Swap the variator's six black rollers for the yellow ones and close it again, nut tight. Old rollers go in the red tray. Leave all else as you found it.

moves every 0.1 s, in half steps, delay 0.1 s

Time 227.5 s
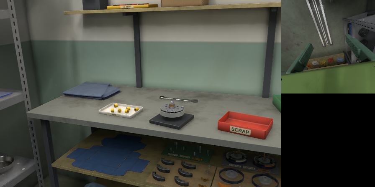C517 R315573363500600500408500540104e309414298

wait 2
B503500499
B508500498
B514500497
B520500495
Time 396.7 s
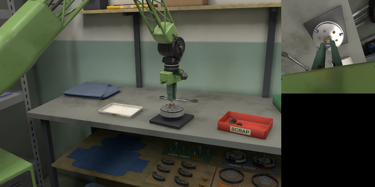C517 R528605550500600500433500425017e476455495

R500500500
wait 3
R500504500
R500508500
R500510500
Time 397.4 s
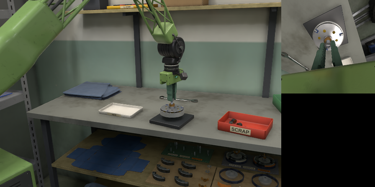C517 R528606550500600500433500425017e476455496

R500510500
R500512500
R500510500
R500506500
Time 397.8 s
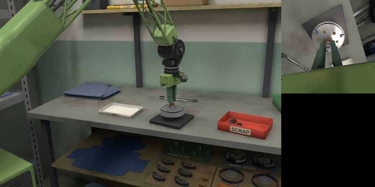C517 R528608550500600500433500425017e477456496

hold
hold
R500504500500534500500
R500504500500566500500
R500502500500578500500
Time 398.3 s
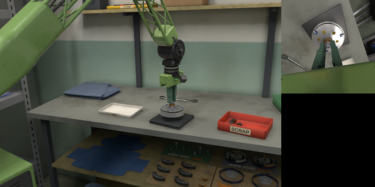C517 R528608550500600500421500438017e477456496

R500502500500580500500
R500502500500580500500
R500502500500580500500
R500502500500578500500
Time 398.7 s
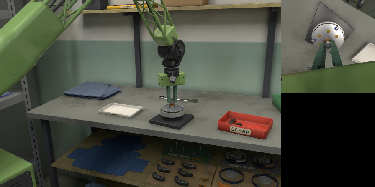C517 R528608550500600500400500494017e477457496

R500502500500578500500
R500502500500580500500
R500502500500582500500
R500500500500582500500
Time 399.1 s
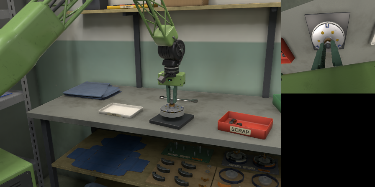C517 R528608550500600500415500552017e477457496

R500500500500582500500
R500500500500582500500
R500500500500582500500
R500500500500582500500
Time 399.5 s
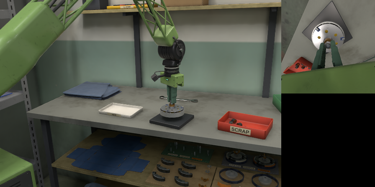C517 R528608550500600500462500593017e477457496

R500500500500582500500
R500500500500580500500
R500500500500580500500
R500500500500580500500
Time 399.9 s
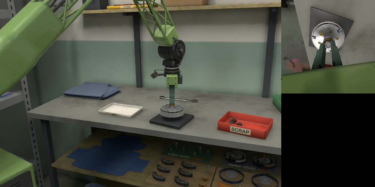C517 R528608550500600500524500597017e477457496

R500498500500578500500
R500498500500578500500
R500498500500578500500
R500498500500578500500
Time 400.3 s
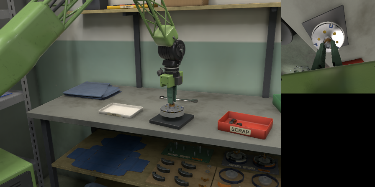C517 R528608550500600500575500566017e477457496

R500498502500578500500
R500498502500578500500
R500498500500578500500
R500498500500580500500
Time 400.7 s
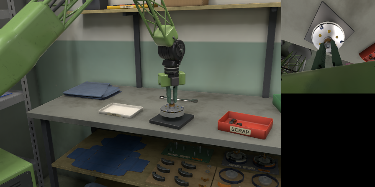C517 R528608550500600500599500512017e477456496

R500498500500580500500
R500496502500578500500
R500496502500562500500
R500496500500532500500
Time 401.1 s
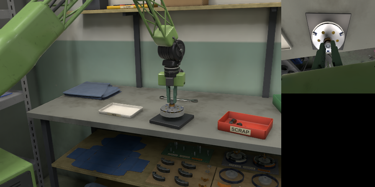C517 R528608550500600500589500455017e477456496

hold
hold
R500496500500500500510
R500496500500500500508
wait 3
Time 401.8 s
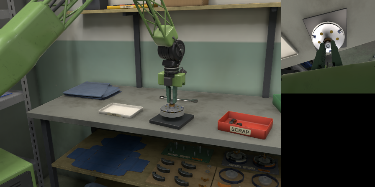C517 R528608550500600500585500447017e477456496

hold
R500500500
hold
R500500500500496500500
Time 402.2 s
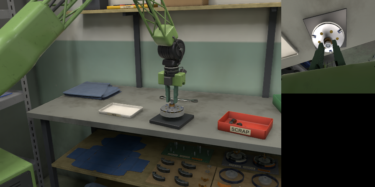C517 R528608550500600500585500448025e477456496

R500500500500468500500
R500500500500438500500
R500502500500424500500
R500500500500420500500
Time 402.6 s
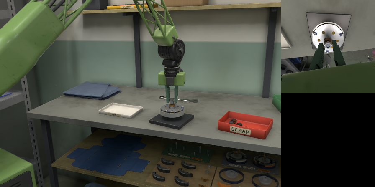C517 R528608550500600500599500484025e477456496

R500500500500418500500
R500500500500420500500
R500500500500420500500
R500500500500420500500
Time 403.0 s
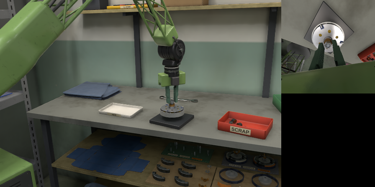C517 R528608550500600500589500545025e477456496

R500500500500420500500
R500500500500420500500
R500500500500420500500
R500500500500420500500
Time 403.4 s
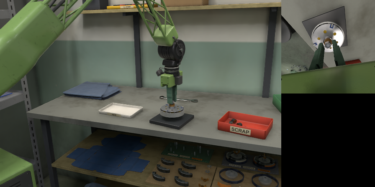C517 R528608550500600500547500588025e477456496

R500500500500420500500
R500500500500418500500
R500502500500418500500
R500502500500420500500
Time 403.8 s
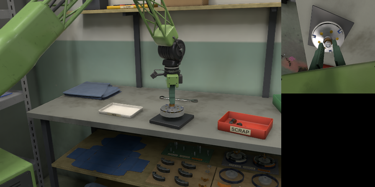C517 R528608550500600500486500599025e477456496

R500500500498420500500
R500498500498420500500
R498500500500420500500
R500502500500420500500
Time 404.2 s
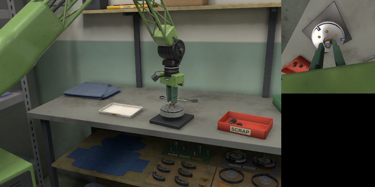C517 R528608550500600500431500573025e477456496

R500500500500420500500
R500500500500420502500
R500500498500420500500
R500500500500420500500
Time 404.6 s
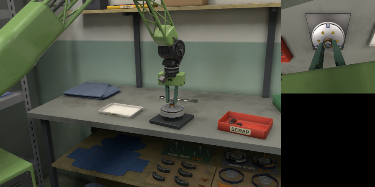C517 R528608550500600500402500520025e477457496

R500500502500420500500
R500500500500420500500
R500500500500420500500
R500500500500420500500
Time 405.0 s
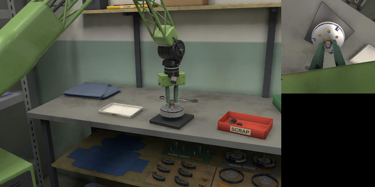C517 R528608550500600500409500459025e477457496

R500502500500420500500
R500500500500420500500
R500500500500418500500
R500500500500418500500
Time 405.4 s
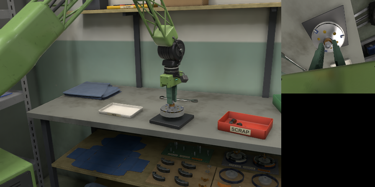C517 R528608550500600500450500413025e477457497

R500500500500420500500
R500500500500428500500
R500500500500458500500
hold
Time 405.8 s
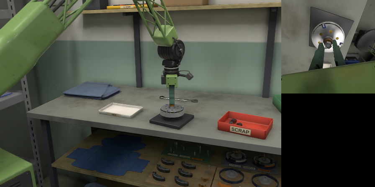C517 R528609550500600500497500400025e477457497

R500500500500498500500
R500500500500500500475
hold
R500500500
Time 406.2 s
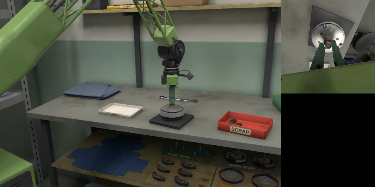C517 R528609550500600500497500400018e477457496

hold
hold
hold
hold
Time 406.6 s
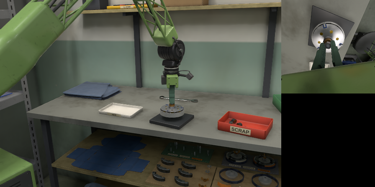C517 R528609550500600500497500400017e477457497

hold
R500500500500534500500
R500500500500568500500
R500500500500580500500
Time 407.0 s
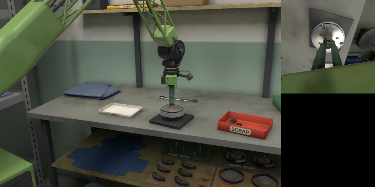C517 R528609550500600500472500404017e477457497

R500500500500580500500
R500500500500580500500
R500500500500580500500
R500500500500580500500
